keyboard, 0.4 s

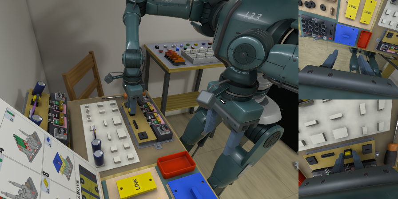R -40 480 642, -1 100 0, -35 0 94, 27. L 178 317 329, 0 100 0, -35 0 94, 62. Base. Camera 534, 4 56 83, 100 -6 0

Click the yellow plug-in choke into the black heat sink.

R> f14 x9
